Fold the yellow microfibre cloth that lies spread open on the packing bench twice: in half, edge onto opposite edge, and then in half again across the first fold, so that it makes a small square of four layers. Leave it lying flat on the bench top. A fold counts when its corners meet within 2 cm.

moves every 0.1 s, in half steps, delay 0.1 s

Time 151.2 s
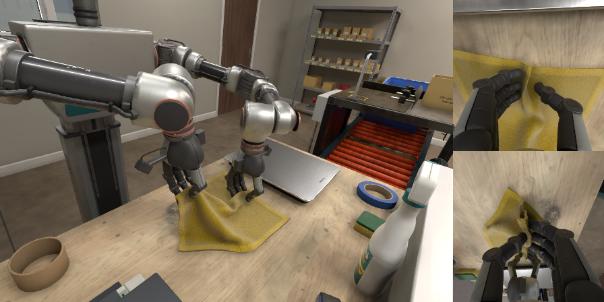C527 R485581357511598513425500566004t500489645i523508647m500511647r477507647e400511323 L521605388499600501567502426023t500520644i523480646m500480646r477479646e526544470

Lt500503501m500498501
Lt500503501i500498501
Lt500504501r500498501
Li500497501m500498501
L500496500
L501490498t500504502m500498501
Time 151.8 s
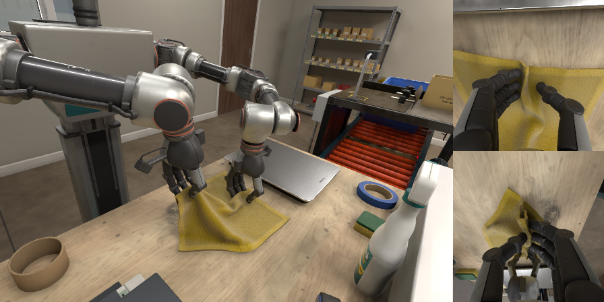C527 R485581357511598513425500566004t500489645i523508647m500511647r477507647e400511323 L520605387499600501567502426026t500523644i523479646m500479646r477478646e526544470

L503492497t500503501
L503496497t500499500i500501500m500500499r500501500
L501506498m500501500
L501514498
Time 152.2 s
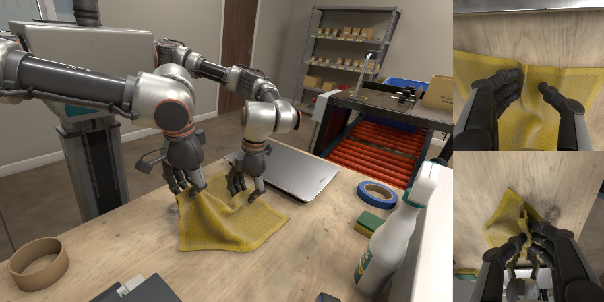C527 R485581357511598513425500566004t500489645i523508647m500511647r477507647e400511323 L521604387499600501567502426031t500526646i523477647m500477647r477477647e526543469

L500512500
hold
hold
Lr500499500
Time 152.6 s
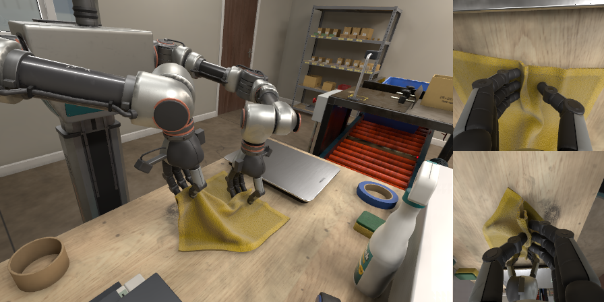C527 R485581357512598513425500566004t500489645i523508647m500511647r477507647e400511323 L521605387499600501567502426028t500524645i523478647m500478647r477478647e526544469

Lt500496500i500504500m500504500r500503500
Lt500494500i500506500m500506500r500505500
hold
Lt500495500i500506500m500506500r500505500
Lt500495500i500506500m500506500r500505500
